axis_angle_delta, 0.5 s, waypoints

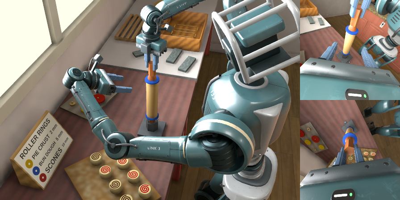R 412 -95 1197, -1 0 -100, -98 20 1, 25. L 485 -3 1147, -55 -72 -43, -79 61 1, 75. Base. Camera -38 861 1917, 33 -69 -65, -90 -43 0

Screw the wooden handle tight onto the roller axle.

right position: 0.0 0.0 0.0; rotation: 0.48 -0.87 0.09 0.5; gripper: 3.8
left position: 0.0 0.0 0.0
base: 0.0 0.0 0.0
